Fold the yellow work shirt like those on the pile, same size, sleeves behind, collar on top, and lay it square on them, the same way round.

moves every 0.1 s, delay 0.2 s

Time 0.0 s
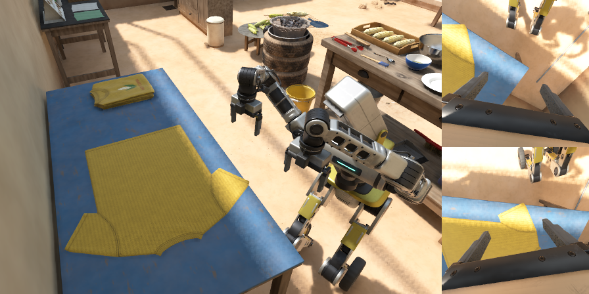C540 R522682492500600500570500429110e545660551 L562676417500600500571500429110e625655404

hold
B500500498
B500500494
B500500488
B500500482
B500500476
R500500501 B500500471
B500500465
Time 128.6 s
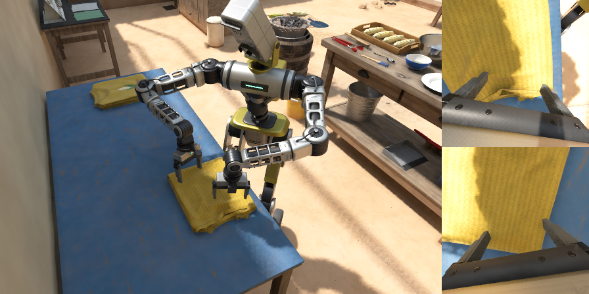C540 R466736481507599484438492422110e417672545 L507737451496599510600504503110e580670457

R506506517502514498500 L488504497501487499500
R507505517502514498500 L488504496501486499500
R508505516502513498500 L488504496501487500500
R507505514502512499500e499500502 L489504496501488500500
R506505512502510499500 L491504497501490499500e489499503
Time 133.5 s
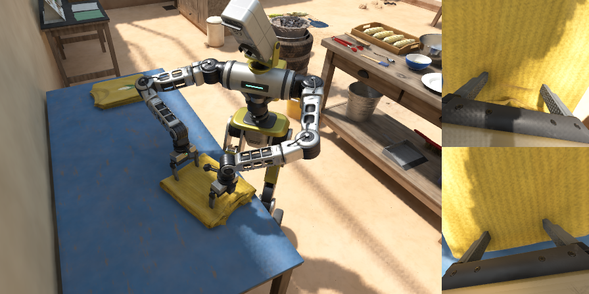C540 R461748496510599490431500428110e415674558 L499748458489599510569500572110e574675459

R498502500500499500500 L501502502500499499500
R497502500500498500500 L501502503500498499500
R496501499500497500500 L501502505500497500500
R495501499500496500500 L501502506500496500500
R493502499500495500500 L501502507500495500500
R492502498500494500500 L501502508501494500500
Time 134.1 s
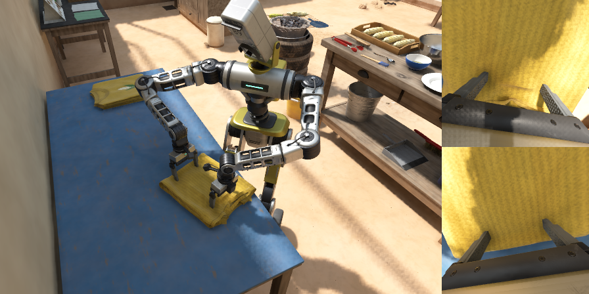C540 R460748496510599490433500426110e414674558 L499748460490599509567500574110e575675459

R492501498500493500500 L502502508501493500500
R493502498500493500500 L501502509500493500500
R493502498500493501500 L501502510500493500500
R493501497500493501500 L501502510500493500500
R493502497500493500500 L501502509501493500500
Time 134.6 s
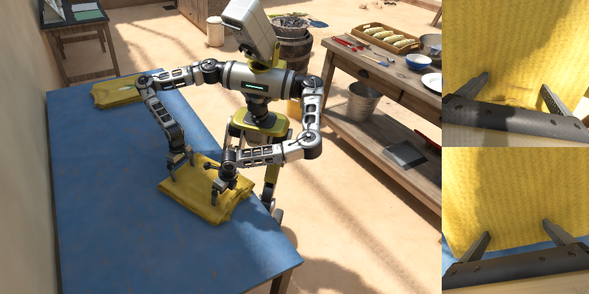C540 R456748495512599492441500419110e414674559 L500748463489599508559500581110e576675459

R493502497500493500500 L501502509501493500500
R493501497500493500500 L501502510500492500500
R493501497500492500500 L501502510500492500500
R493502497500493500500 L500502510500493500500
R494502497500493500500 L500502509500493500500
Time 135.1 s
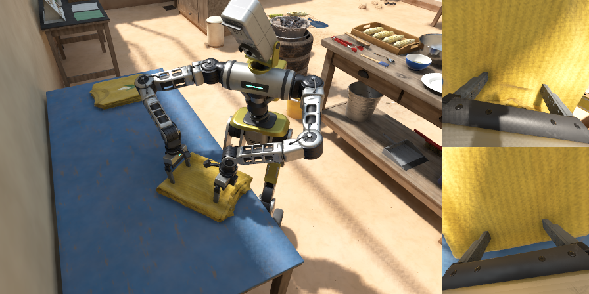C540 R453748494512599493451500413110e414673559 L500748467487599507549500587110e577675458

R494502497500493500500 L500502510501493500500
R494502497500493500500 L500502510501493500500
R495501497500493500500 L500502510500493500500
R495501496500493501500 L500502510500493499500
R494502496500493501500 L500502511500493499500
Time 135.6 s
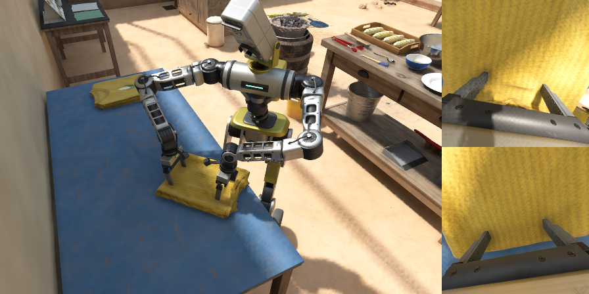C540 R450748492513599495464500407110e414673558 L500748473486599505536500593110e577676459

R495502496500492500500 L499502511500493500500
R495501496500492500500 L499502511500493500500
R496501497500493500500e500496496 L499502510501493500500
R496502497500493500500 L500502510501493500500
R496502496500493500500 L500502511500493500500
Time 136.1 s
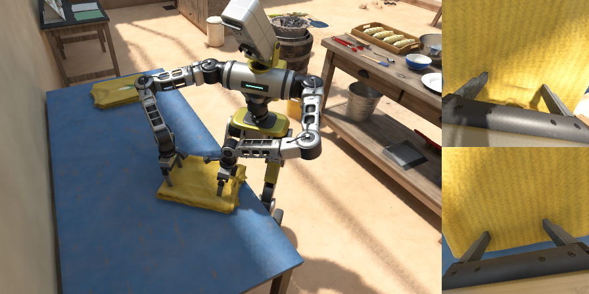C540 R448748491514599497477500403110e415673556 L500748478486599503524501597110e575676459

R497502496500493500500 L500502511500493500500
R497501497500493500500 L500502511500493500500
R498501497500493500500 L500502511500493499500
R499502497500493500500 L500502511500493499500
R499502497500493500500 L500502511500493500500
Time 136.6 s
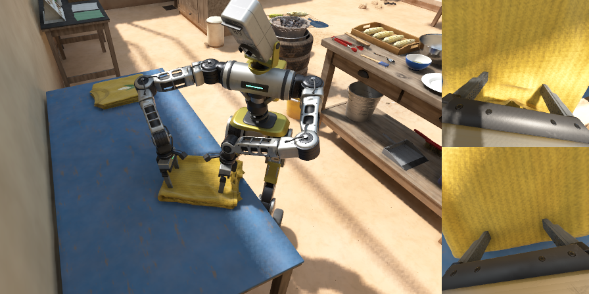C540 R446748489514599499489500401110e415672554 L500748483486599501511500599110e574677459

R500501497500492500500 L500502512501493500500e496500501
R501501497500492500500 L501502512501493500500
R501502498500493500500 L501501512500493500500
R501502498500493500500 L501502512500493500500
R502502498500493500500 L501502512500493500500
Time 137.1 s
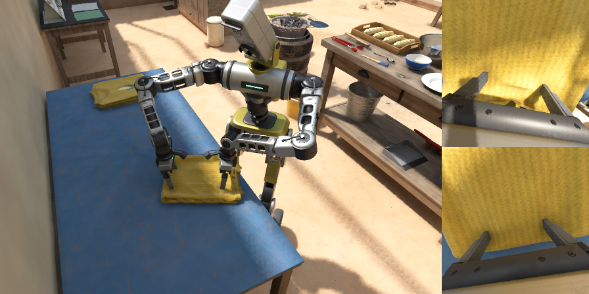C540 R446748488514599500502500400110e415672552 L500748488486599500498500600110e572677460

R503501498500493500500 L501502512500493500500
R503501498500492500500 L502502513500493499500
R503502499500492500500 L502502513501493499500
R504502499500493500500 L502502513501493500500
R505502499500493500500 L502501513500493500500
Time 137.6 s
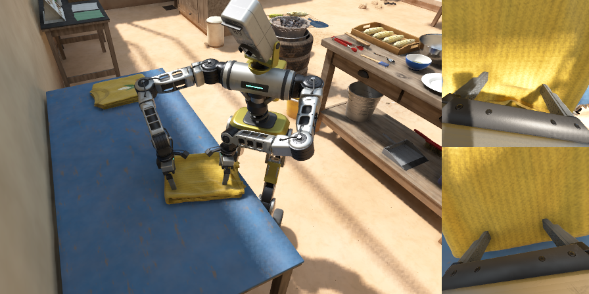C540 R447748487514599502515500401110e416673550 L500748494486599497486501599110e570679461

R505501499500493500500 L502501513500493500500
R506501499500493500500 L502502513500493500500
R507502500500492500500 L502502513500493499500
R507502500500492500500 L503502513500493499500
R507501500500493499500 L503501513501493500500
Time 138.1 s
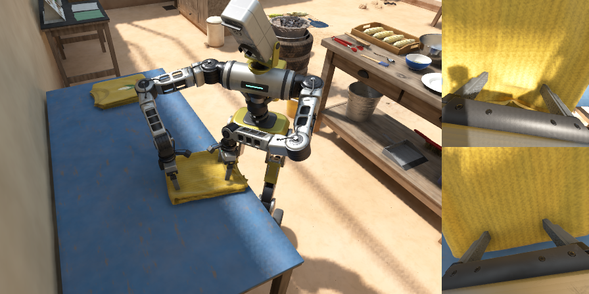C540 R449748486513599504527500404110e417673548 L501748501486599496473500596110e567681462

R508501500500493499500 L503501513501493500500
R508502500500493500500 L502502513500493500500
R507502501500494500500 L502502512500494500500
R506501501500495500500 L503501510500495499500
R505501501501496500500 L502501507500497499500
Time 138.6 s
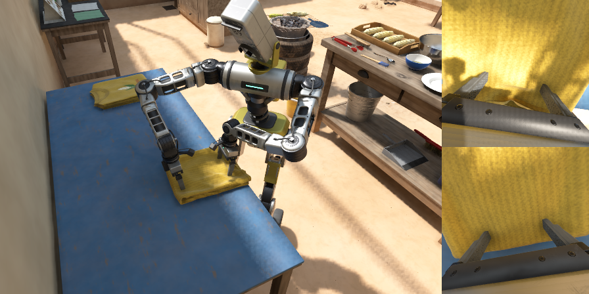C540 R453748486512599505539500408110e417674546 L502748507487599494461500592110e564683464

R504502501 L501502505500498500500
R502502500500499499500 L501502503
hold
hold
hold
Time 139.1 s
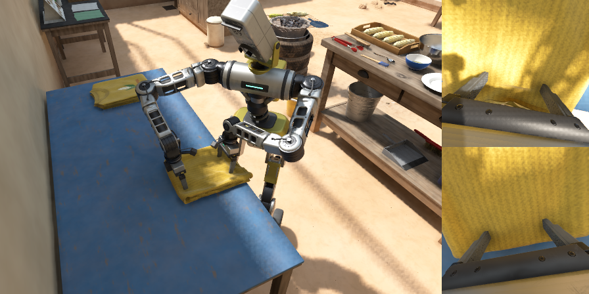C540 R454748486512599506544500410110e418674545 L503748510487599493456500590110e563685465

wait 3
R503501501 L502502502
R505501502 L504502503
R505502502 L505502503
R505502503 L505502502
R505501503 L505502502
R505502503 L506502503
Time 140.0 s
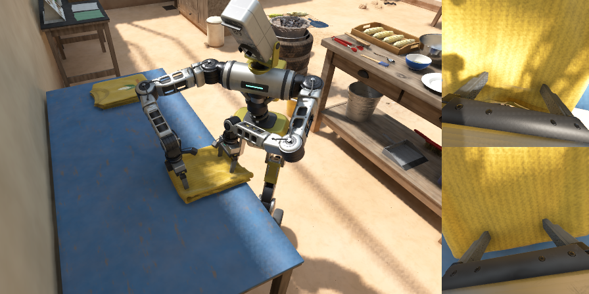C540 R455748487512599506544500410110e418674545 L504748511487599493456500590110e563685465

R505502502 L506502503
R505501502 L505502502
hold
R502502501
hold
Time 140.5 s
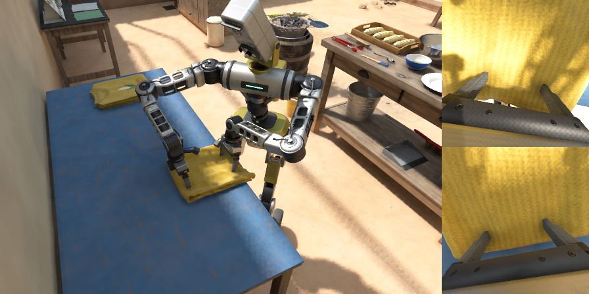C540 R457748487512599506544500410110e418674545 L506748512487599493456500590110e564685465

hold
R501497501 L502497500
R501492501500500500495 L502492500500500499495
R501486500 L501486500
R500482500500500500497 L500482500500500500491
R500480500 L500480500
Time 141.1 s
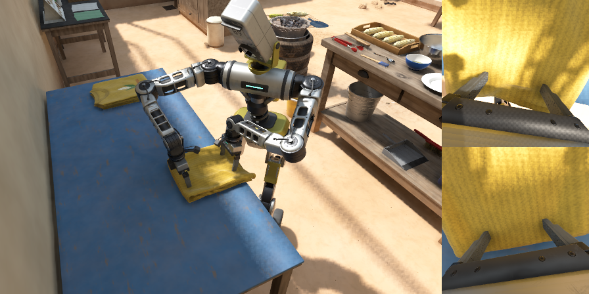C540 R458747488512599506544500410110e418673546 L506747512487599494456500590110e564684465

R500480500 L500481500
R500480500 L500480500
R500481500500500500497 L500481500
R500484500 L500484500
R500488500 L500488500
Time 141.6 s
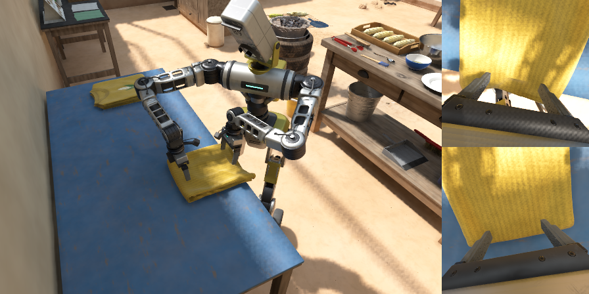C540 R458736488512599506544500410103e417670547 L507736512487599494456500590101e563679463

R500494500
hold
L500500500
hold
hold
B500500494
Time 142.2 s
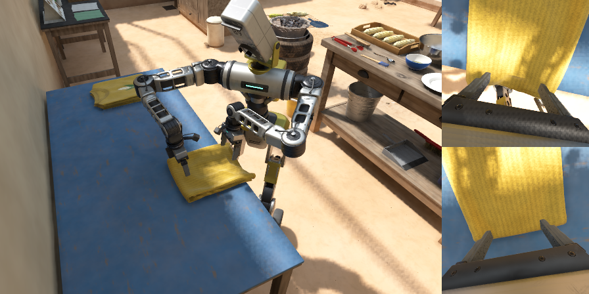C540 R458731488512599506544500410100e416668547 L507731512487599494456500590101e563677463

B500500483
B500500471
B500500460
L499500500 B500500449
R499500501 B500500440
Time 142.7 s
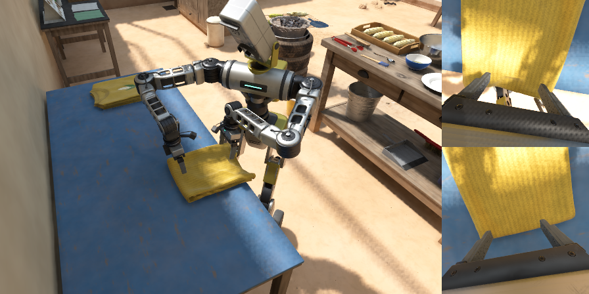C540 R455731492512599505540500408100e416668553 L504731514487599494460500592101e558677462

B500500433
L500500501 B500500428
B500500424
B500500422
B500500422
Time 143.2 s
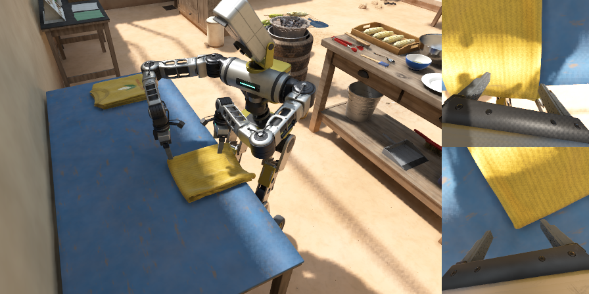C540 R441731514513599502518500402100e417668583 L494731524486599497482500598101e535677461

B500500424
B500500427
B500500433
B500500441
B500500450
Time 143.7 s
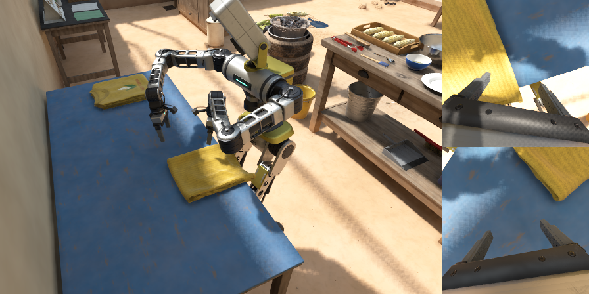C540 R431731548513599498487500401100e428668618 L485731541486599502513500599101e507677468

B500500459
B500500470
R500500499 B500500483
R500500498 L500500499 B499500494
B493500500
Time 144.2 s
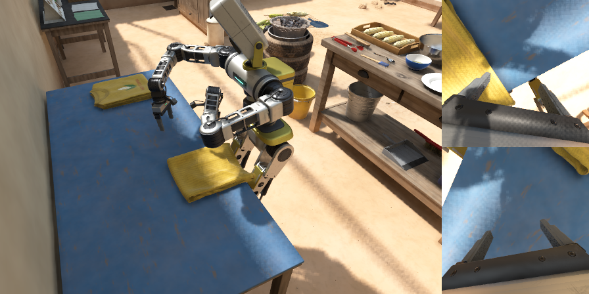C540 R430731566513599496471500404100e440668637 L482731551486599504528500596101e491677476

B482500501
B470500500
B459500500
B450500500
B443500500
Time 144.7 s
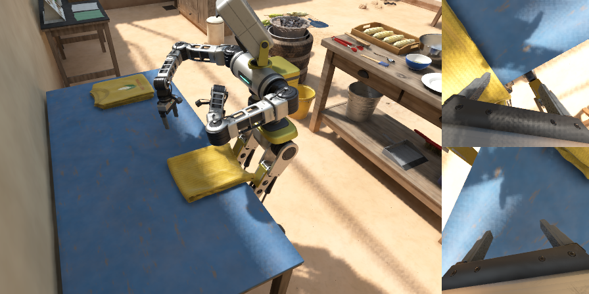C540 R438731570513599496471500404100e446668641 L490731554487599504529500596101e496677479

B438500500
B435500501
B434500501
B434500501
B437500500
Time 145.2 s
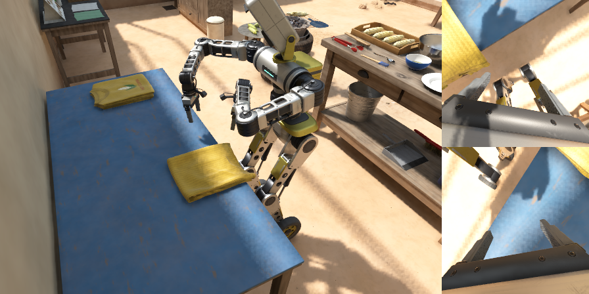C540 R468731584513599496471500404100e474668654 L519731569486599504529500596101e524677493

B442500500
B448500500
B456500501
B466500501
B477500500
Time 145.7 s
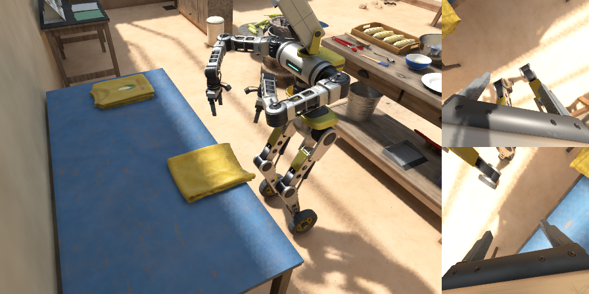C540 R496731598513599496471500404100e504668669 L548731583486599504528500596101e554677507

B489500500
hold
hold
hold
hold
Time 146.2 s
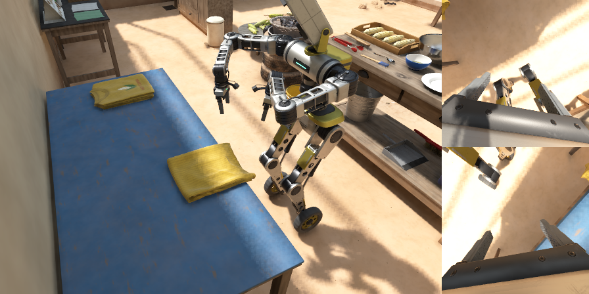C540 R504731601513599496472500404100e513668673 L556731586486599504528500596101e564677512

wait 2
R500501500
R500504500e500504500 L500504500e500504500
R500511500e500511500 L500511500e500511500
R500518500e500518500 L500518500e500518500
R500523500e500522500 L500523500e500522500
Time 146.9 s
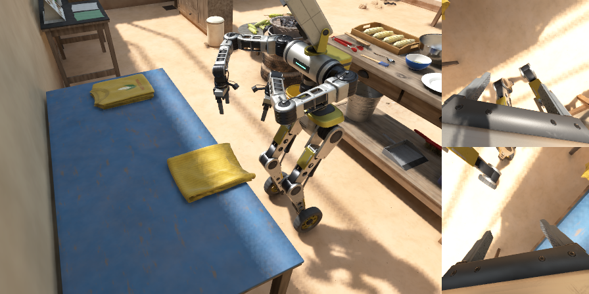C540 R503731601513599496472500404100e513668673 L555731586486599504528500596101e564677512

R500527500e500524500 L500528500e501525500
R500524500e500522500 L500524500e501523500
R500520500e500519500 L500520500e500520500
R500519500e500520500 L500519500e500519500
R500518500e500519500 L500518500e500519500
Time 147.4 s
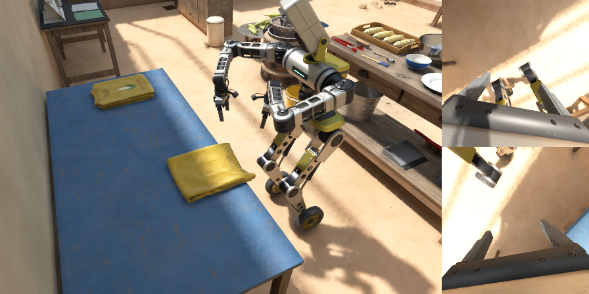C540 R503744601513599496472500404100e513680673 L555744586486599504528500596101e564689512

R500518500e500519500 L500518500e500519500
R500520500e500520500 L500520500e500520500
R500521500e500520500 L500520500e500520500
R500519500e500519500 L500519500e500519500
R500518500e500519500 L500518500e500518500
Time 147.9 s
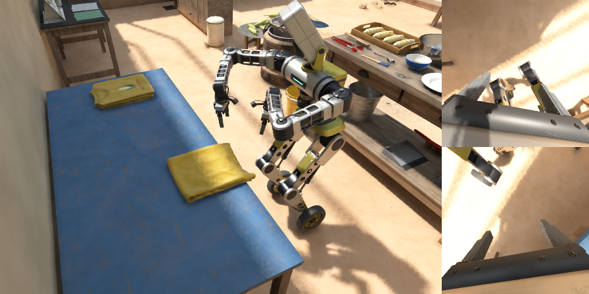C540 R503754601513599496472500404100e513690673 L555754586486599504528500596101e564699512

R500516500e500518500 L500516500e499517500
R500512500e500515500 L500512500e499515500
hold
hold
hold
